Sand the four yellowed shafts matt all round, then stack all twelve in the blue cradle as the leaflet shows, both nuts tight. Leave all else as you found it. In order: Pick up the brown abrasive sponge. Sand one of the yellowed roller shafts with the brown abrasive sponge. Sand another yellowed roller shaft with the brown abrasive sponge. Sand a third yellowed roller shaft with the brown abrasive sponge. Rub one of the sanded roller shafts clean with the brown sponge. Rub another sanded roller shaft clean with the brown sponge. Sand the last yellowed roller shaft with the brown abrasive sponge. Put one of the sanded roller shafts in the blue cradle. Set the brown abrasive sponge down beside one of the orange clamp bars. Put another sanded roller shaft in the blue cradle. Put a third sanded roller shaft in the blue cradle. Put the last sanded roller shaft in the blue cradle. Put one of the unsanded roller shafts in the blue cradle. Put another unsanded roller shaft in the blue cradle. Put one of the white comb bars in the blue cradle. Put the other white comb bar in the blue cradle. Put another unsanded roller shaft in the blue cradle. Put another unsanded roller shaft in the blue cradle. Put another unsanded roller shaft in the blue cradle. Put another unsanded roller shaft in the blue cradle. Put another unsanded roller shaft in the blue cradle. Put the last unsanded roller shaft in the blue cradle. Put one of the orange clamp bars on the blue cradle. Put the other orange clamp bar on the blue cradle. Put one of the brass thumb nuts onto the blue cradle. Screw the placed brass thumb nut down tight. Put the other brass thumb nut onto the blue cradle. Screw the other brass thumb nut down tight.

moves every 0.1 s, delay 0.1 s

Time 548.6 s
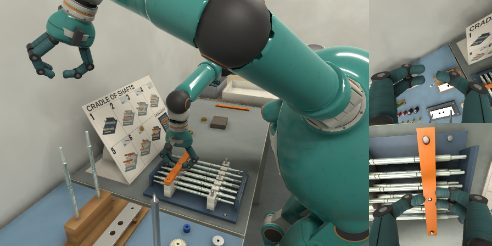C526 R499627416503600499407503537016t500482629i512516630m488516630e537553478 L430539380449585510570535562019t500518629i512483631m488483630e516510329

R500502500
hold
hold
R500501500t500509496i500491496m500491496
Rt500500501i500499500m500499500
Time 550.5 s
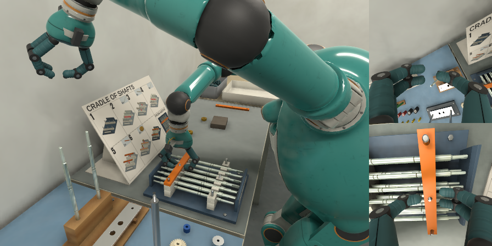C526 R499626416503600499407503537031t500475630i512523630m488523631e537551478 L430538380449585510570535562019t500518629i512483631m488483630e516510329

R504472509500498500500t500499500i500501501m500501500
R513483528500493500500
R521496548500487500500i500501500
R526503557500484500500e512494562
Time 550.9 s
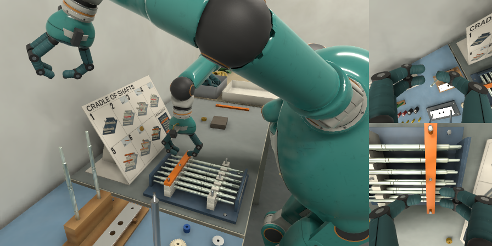C526 R504618428502600499404502527032t500475630i512524631m488524631e539546493 L430539379449585510570535562019t500518629i512483631m488483630e516510329

R527504558500484499500e517494559
R527505558500484499500e522496557
R526504558500484499500e527497555
R526504558500484499500e531497552
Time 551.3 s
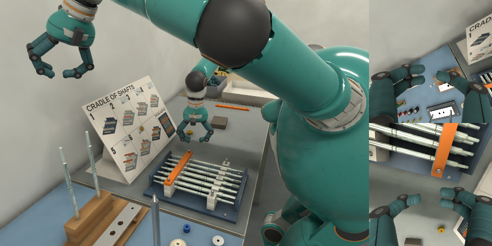C526 R515620453502600499400502503032t500475630i512524630m488524631e548543518 L430538380449585510570535562019t500518629i512483631m488483630e516510329

R526504558500484500500e535496549
R526504558500484500500
R526504557500484499500
R526503558501484499500
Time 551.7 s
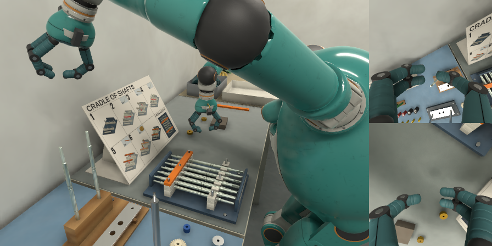C526 R526621478501600499402501478032t500475630i512524630m488524631e565542539 L430538380449585510570535562019t500518629i512483631m488483630e516510329

R527504558501484500500
R526504558500484500500e551492529
R526504558500484500500
R526503558501484500500
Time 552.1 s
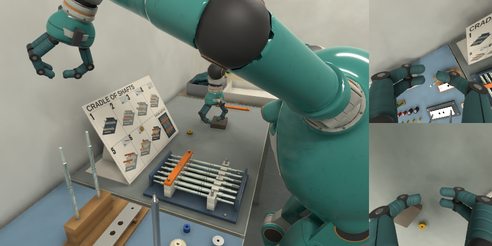C526 R536623501501600499409500458032t500475630i512524630m488524631e582540550 L430539380449585510570535562019t500518629i512483631m488483630e516510329

R526503558501484499500
R526503559500484499500
R526504558500484500500
R527504558501484500500
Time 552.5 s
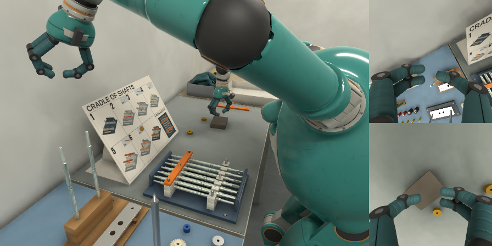C526 R548624529501600499423500436032t500475630i512524630m488524631e611537558 L430538380449585510570535562019t500518629i512483631m488483630e516510329

R527503558501484500500
R526503558501484500500
R526503558501484500500
R527503558501483500500
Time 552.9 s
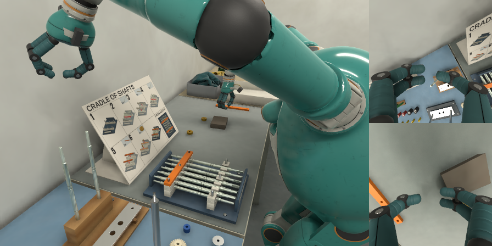C526 R559626554501600500440500420032t500475630i512524630m488524631e626535558 L430538380449585510570535562019t500518629i512483631m488483630e516510329

R527503558500483500500
R526504556500484500500
R523503551501486500500
R517502539501489500500
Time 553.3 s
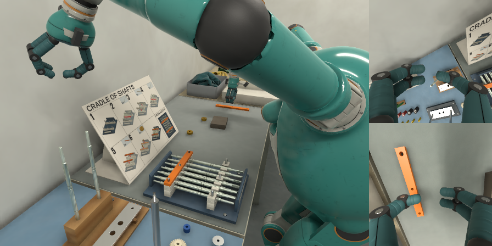C526 R569628578500600499460499408032t500475630i512524630m488524631e632534557 L430538380449585510570535562019t500518629i512483631m488483630e516510329

R511501524501493500500
R505501511501496499500
R502500504
hold
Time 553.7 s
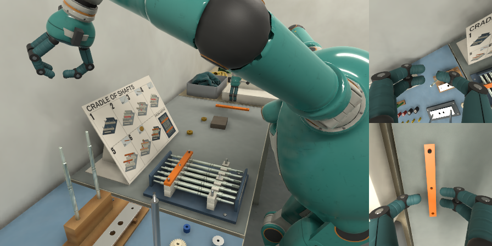C526 R572628585500600500467500406032t500475630i512524630m488524631e632534557 L430539380449585510570535562019t500518629i512483631m488483630e516510329

hold
hold
R499504500
R499509500e494500501
R498517500
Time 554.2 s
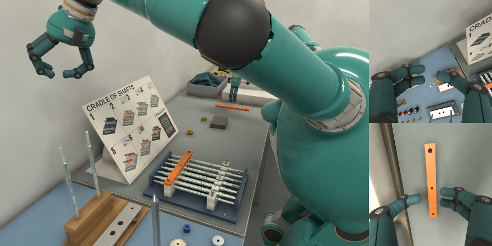C526 R572630585501600500467500406032t500475630i512524630m488524631e631535557 L430538380449585510570535562019t500518629i512483631m488483630e516510329

R497523500
R499526500
R499520500
R500514500
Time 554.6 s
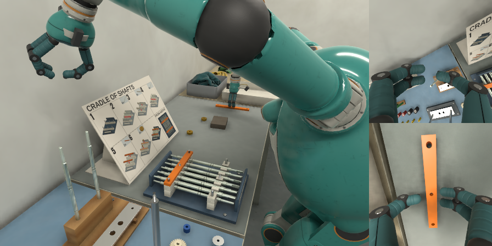C526 R571640585501600500467500406032t500475630i512524630m488524631e626538558 L430539380449585510570535562019t500518629i512483631m488483630e516510329

R500509500
R500505500
hold
hold
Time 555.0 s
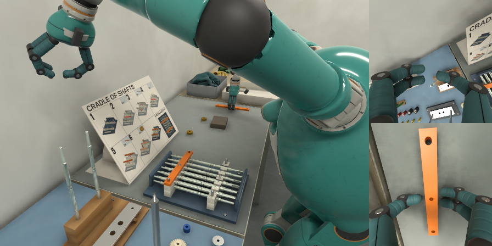C526 R571642585500600500467500406032t500475630i512524630m488524631e625539559 L430538380449585510570535562019t500518629i512483631m488483630e516510329

Rt500505500i500496500m500496500
Rt500506500i500495500m500495500
hold
Rt500503500i500495500m500495500
Rt500502500i500495500m500495500
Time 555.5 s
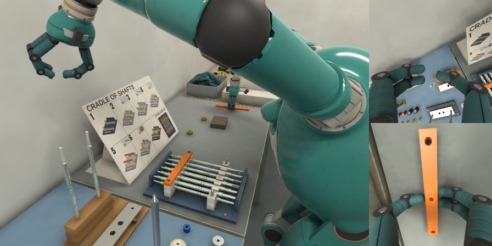C526 R571642585500600500467500406022t500480630i512519630m488519630e625539559 L430539380449585510570535562019t500518629i512483631m488483630e516510329

Rt500502500i500495500m500495500
Rt500498499i500500501m500499500
Rt500505496i500495497m500495497
Rt500513491i500490494m500490494
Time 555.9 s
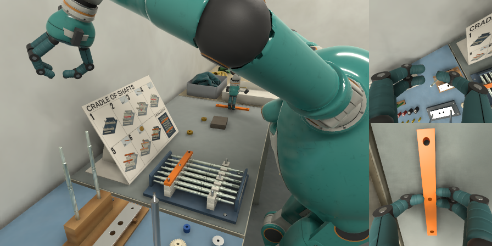C526 R571642585500600500467500406020t500480629i512517631m488517631e625539559 L430539380449585510570535562019t500518629i512483631m488483630e516510329

Rt500519488i500485491m500485491
Rt500517490i500486493m500486493
Rt500518490i500485493m500485493
hold
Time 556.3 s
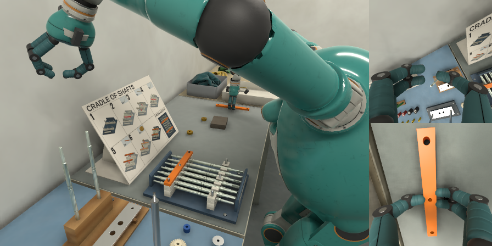C526 R571642585500600500467500406016t500482629i512516630m488516630e625539559 L430538380449585510570535562019t500518629i512483631m488483630e516510329

hold
Rm500484492
hold
R500497500
R500493500
R499485499
R498477495
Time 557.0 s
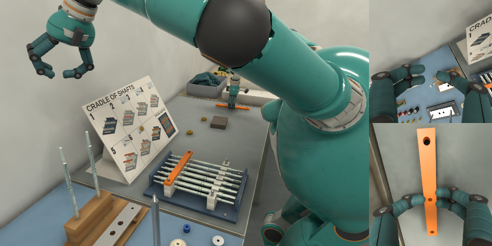C526 R571640585500600500467500406016t500482629i512516630m488516630e627538558 L430538380449585510570535562019t500518629i512483631m488483630e516510329

R495470481500505501500
R491468464500509501500
R488468452499512500500
R486468447499514500500
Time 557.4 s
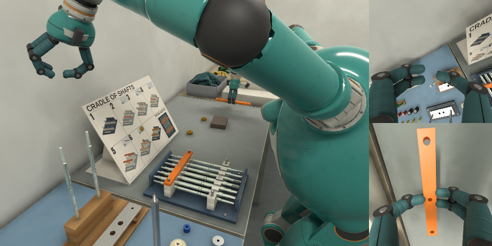C526 R569627574500600500459500409016t500482629i512516630m488516630e633532556 L430538380449585510570535562019t500518629i512483631m488483630e516510329

R486468446499514500500
R486469446499514500500
R486472445499514500500
R486476443499515500500
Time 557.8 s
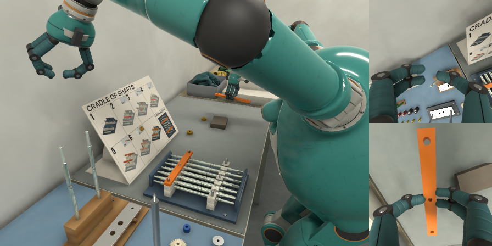C526 R563613551500600501441500420016t500482629i512516630m488516630e634530555 L430538380449585510570535562019t500518629i512483631m488483630e516510329

R485482441499515500500
R485489440499515500500e470500504
R485495439498516500500e461499503
R485497438499516500500
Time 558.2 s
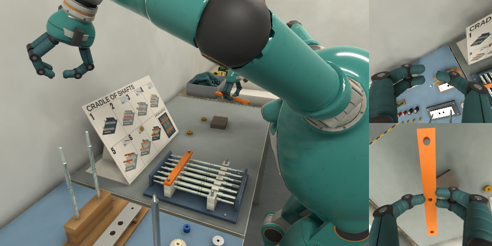C526 R558607526500600501424500435016t500482629i512516630m488516630e621530557 L430539380449585510570535562019t500518629i512483631m488483630e516510329

R485499438499516500500
R485500438499516500500
R485500437499517500500e435501486
R485500437499517500500
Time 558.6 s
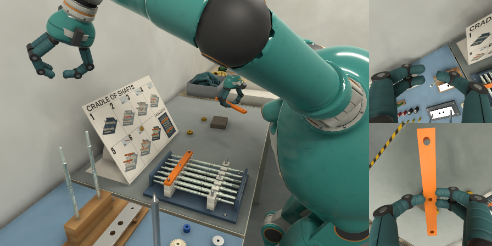C526 R552606499500600501411500454016t500482629i512516630m488516630e595531554 L430539380449585510570535562019t500518629i512483631m488483630e516510329

R485500437499516500500i500484491m500484491
R485500438499516500500
R485500438499517500500e440500457
R485501437499517500500e445499452
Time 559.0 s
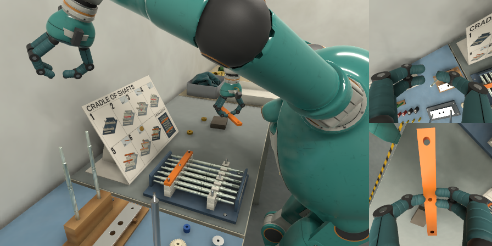C526 R546606472500600501403500477016t500482629i512516630m488516630e566532538 L430539380449585510570535562019t500518629i512483631m488483630e516510329

R486504438499516500500e451502448
R486507439499515501500e458503446
R486510440500515501500e463507444
R486512440500516501500e469510442
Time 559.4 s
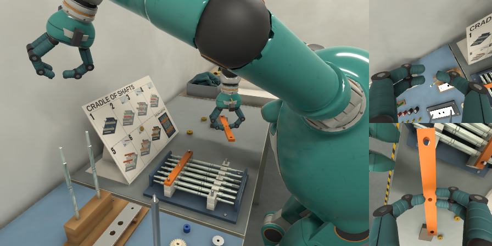C526 R540608445500600500400500501016t500482629i512516630m488516630e547534514 L430538380449585510570535562019t500518629i512483631m488483630e516510329

R486516440499516501500e475513442
R485517441499515501500e481514442
R486518444499514501500e487515444
R487516448499513501500e492514448
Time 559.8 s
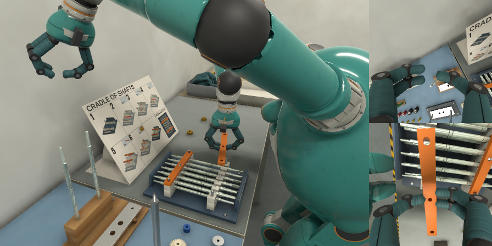C526 R534615419501600501403500524016t500482629i512516630m488516630e538540488 L430539380449585510570535562019t500518629i512483631m488483630e516510329

R490512461499510501500
R494508476499506501500
R496502489499503501500
hold
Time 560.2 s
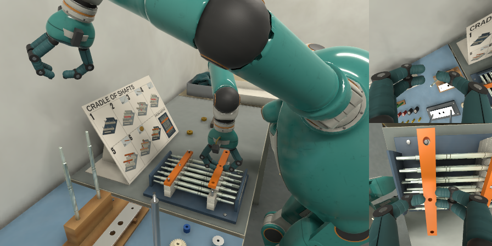C526 R531620404500600500407500536016t500482629i512516630m488516630e537543477 L430539380449585510570535562019t500518629i512483631m488483630e516510329

hold
hold
hold
R501501501500500498500
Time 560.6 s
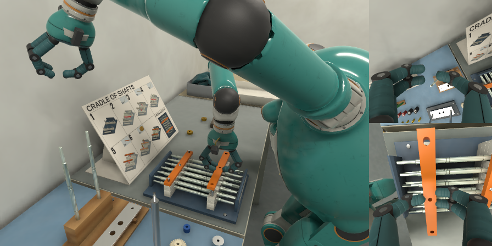C526 R531620403500600500407500537016t500482629i512516630m488516630e537543476 L430538380449585510570535562019t500518629i512483631m488483630e516510329

R501501501499500495500
R501501501498500494500
R501501501499500495500
R501501500499500497500
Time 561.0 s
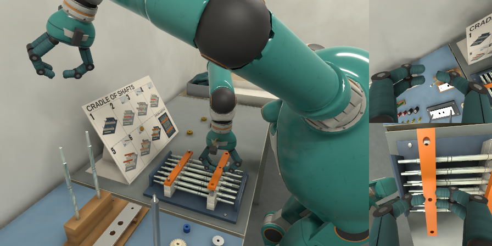C526 R531620404507600498407507537016t500482629i512516630m488516630e537546477 L430539380449585510570535562019t500518629i512483631m488483630e516510329

hold
R500500500
hold
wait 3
R500504500501500500500
